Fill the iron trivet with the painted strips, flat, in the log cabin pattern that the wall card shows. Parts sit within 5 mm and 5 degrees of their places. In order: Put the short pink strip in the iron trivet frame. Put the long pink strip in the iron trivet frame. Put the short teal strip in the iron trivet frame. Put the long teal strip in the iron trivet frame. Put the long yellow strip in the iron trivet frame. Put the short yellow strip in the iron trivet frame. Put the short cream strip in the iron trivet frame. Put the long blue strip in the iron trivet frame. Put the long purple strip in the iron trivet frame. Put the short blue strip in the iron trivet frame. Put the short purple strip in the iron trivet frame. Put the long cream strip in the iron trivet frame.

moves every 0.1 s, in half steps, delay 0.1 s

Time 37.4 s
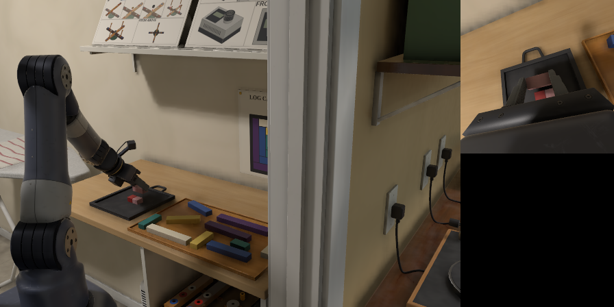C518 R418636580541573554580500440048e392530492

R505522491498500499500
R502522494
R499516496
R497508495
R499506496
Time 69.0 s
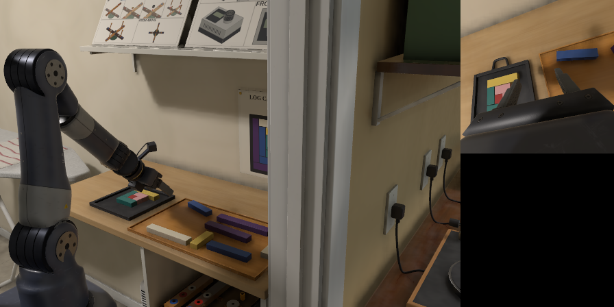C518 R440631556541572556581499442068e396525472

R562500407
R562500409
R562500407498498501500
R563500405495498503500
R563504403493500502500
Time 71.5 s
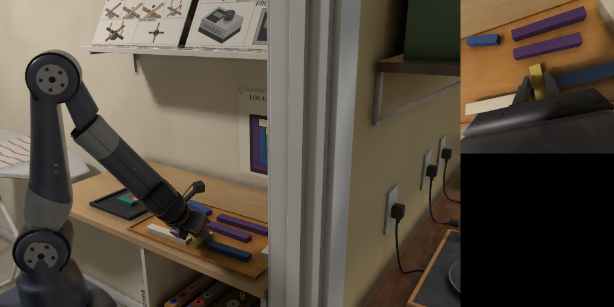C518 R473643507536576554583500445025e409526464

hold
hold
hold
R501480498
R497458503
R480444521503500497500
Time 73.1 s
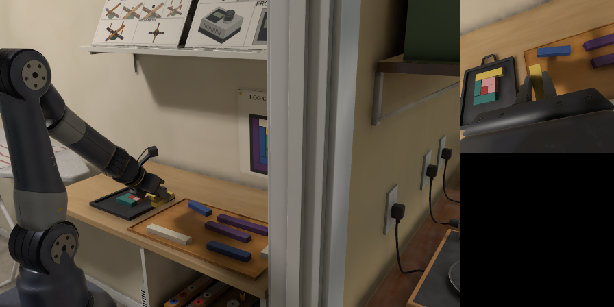C518 R441629546543570557581498441023e392524462

R433506581492502506500
R442516571495500505500
R454524556495500505500
R473528532
R489526511499500502500
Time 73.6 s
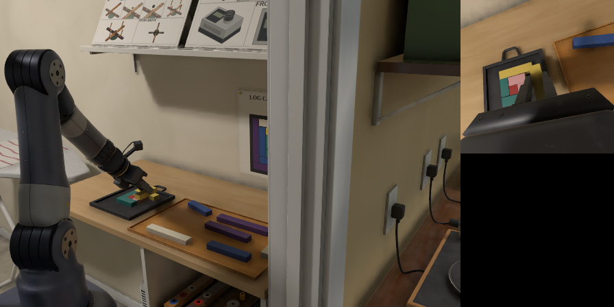C518 R426633565541576551580498440023e394526477

R498514501
hold
R502500499
hold
hold
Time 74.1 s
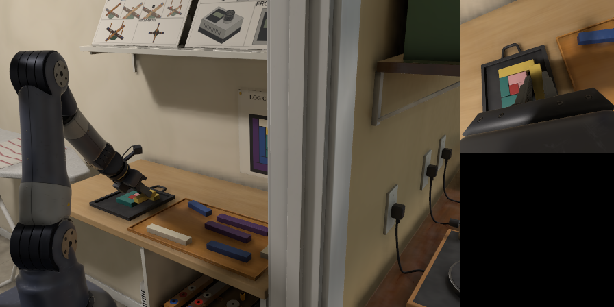C518 R425636566540576551580498440023e394527482

hold
R501506498
R501514498
R501520498498500501500
R501522498
R504518499500500500500
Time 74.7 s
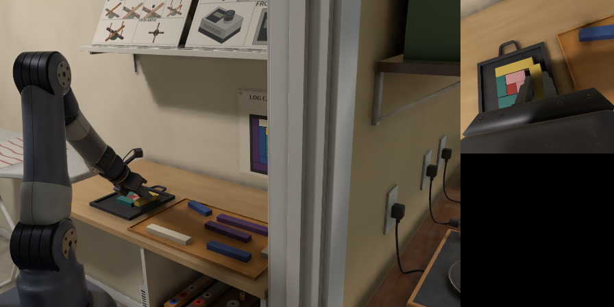C518 R425640566540577550580498440023e395528484

R504508501
R502506501
R502506501
R502504499
hold
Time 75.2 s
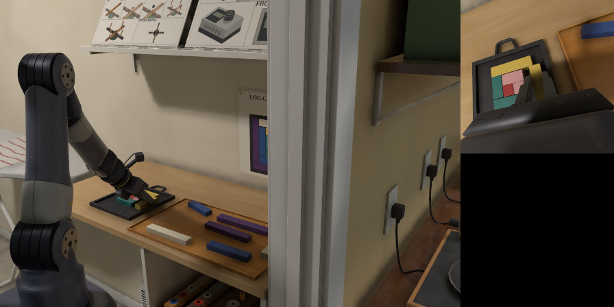C518 R426642566540576551580498440023e395529487

R501500498
hold
hold
R501500498500500500510
R501500498500500500504
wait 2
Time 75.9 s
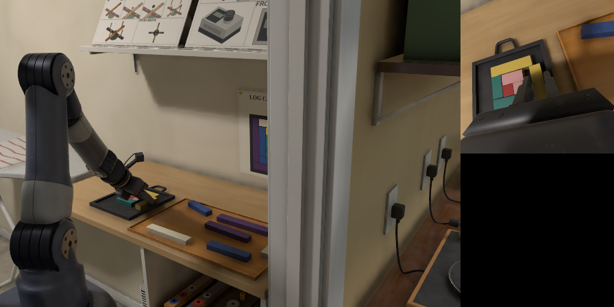C518 R426642566540576551580498440027e395529488

hold
hold
R501482498
R505462495
R525450478502500499500
R549450457505500497507
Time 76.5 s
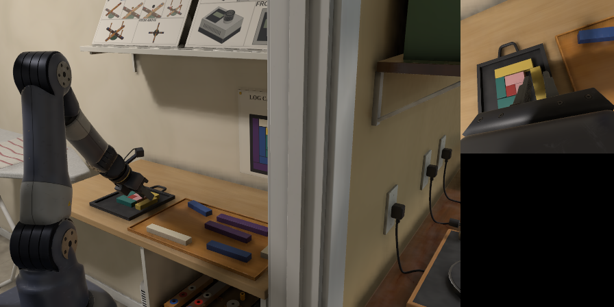C518 R427637565540576551580498440027e395528484

R566464441507498496500
R575482435507498496500
R578494432505498495500
R579498430503498495500
R581498431503500497500
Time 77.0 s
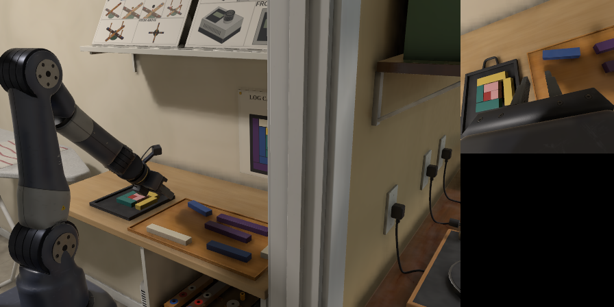C518 R445631549541572556581499441034e395525468

R581498431503500497500
R579500428
R579500428498500499500
R579498430
R579500430498500501500
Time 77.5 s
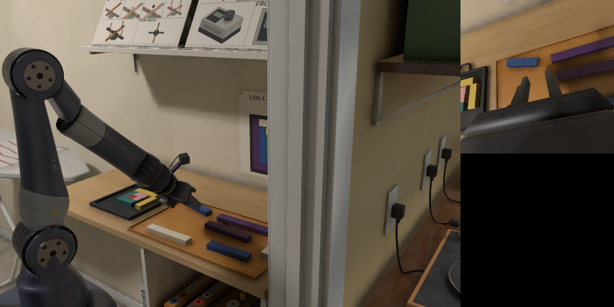C518 R467631530541571557582499442034e398525465

R579500430498498501500
R578502432496498501500
R578500432493500502500
R577500430493500504500
R577500430492500506500
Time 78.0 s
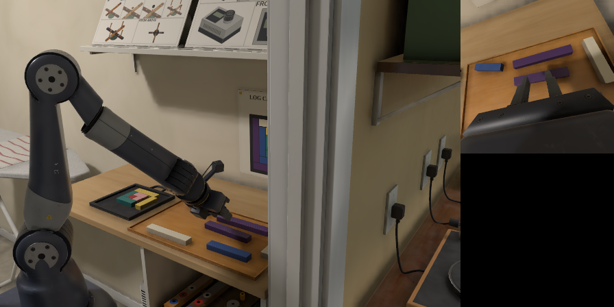C518 R488631511539573556583499444034e409526464

R576502431490500506500
R576504433490500506500
R575506435488500507500
R567514441488500507500
R552522454490500506500
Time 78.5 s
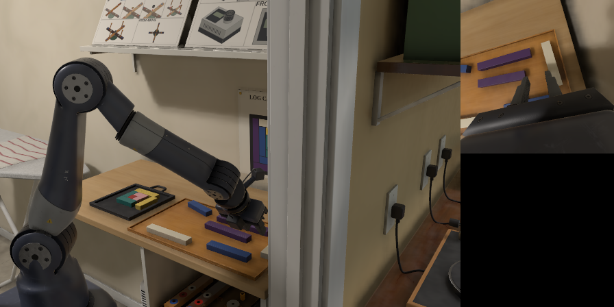C518 R510632493533580549583500445034e424530461

R530526473495500503500
R511522489
R502512499
hold
hold
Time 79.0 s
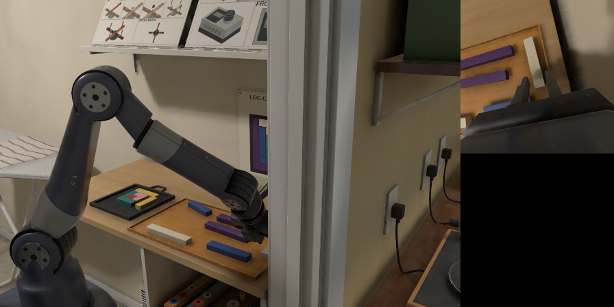C518 R515637488531583547583500445034e433534459

hold
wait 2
R498512501
R497524503
R498524501
R498516499
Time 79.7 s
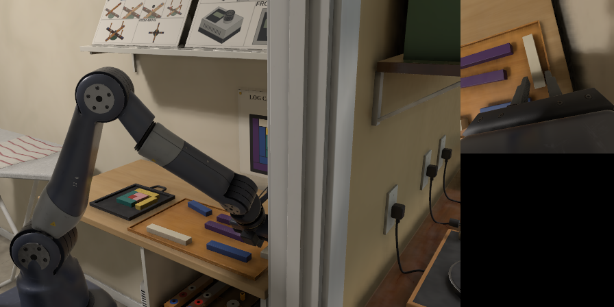C518 R515641489531583547583500445034e434535460

R498510499
hold
hold
R500498500501500498479
hold
